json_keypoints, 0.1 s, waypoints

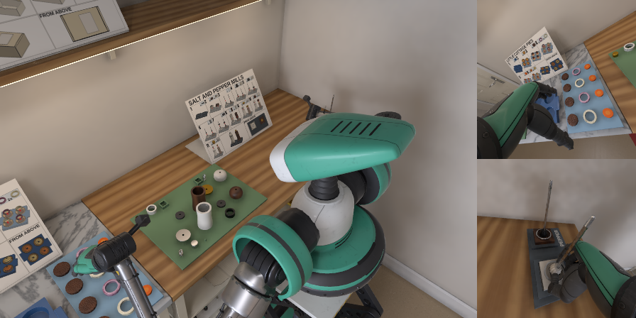R 426 -668 37, 33 -19 -92, -47 -88 1, 10, tips 17 29 107, 18 63 108, 6 45 63, -10 43 55, -22 42 51. L 342 481 239, 0 0 -100, -96 -26 0, 96, tips 15 12 123, 21 -106 124, 4 -106 125, -13 -107 122, -28 -104 102. Base. Camera -231 600 1037, 52 -55 -65, -73 -69 0
{"right": {"points": [386.3, -645.5, 147.4, 433.3, -654.9, 36.4, 419.3, -681.2, 36.7], "thumb": [17.0, 29.5, 106.8], "index": [18.4, 63.2, 107.7], "middle": [6.3, 45.2, 62.9], "ring": [-10.4, 43.3, 55.4], "little": [-22.1, 42.1, 50.5]}, "left": {"points": [341.5, 481.0, 358.7, 285.8, 465.2, 238.6, 397.6, 495.9, 238.7], "thumb": [15.1, 12.0, 123.1], "index": [21.1, -105.7, 124.2], "middle": [4.0, -106.2, 125.3], "ring": [-12.5, -106.9, 121.5], "little": [-28.1, -104.4, 102.2]}, "base": [0.0, 0.0, 0.000]}

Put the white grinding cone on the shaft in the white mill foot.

{"right": {"points": [386.8, -645.7, 145.2, 434.2, -653.9, 34.1, 419.4, -681.7, 34.3], "thumb": [17.0, 28.0, 106.7], "index": [18.2, 64.9, 107.6], "middle": [6.3, 44.5, 62.6], "ring": [-10.6, 43.6, 55.2], "little": [-21.7, 42.1, 50.5]}, "left": {"points": [342.9, 480.2, 359.5, 286.3, 464.4, 239.9, 398.3, 494.6, 239.2]}, "base": [0.0, 0.8, 0.000]}
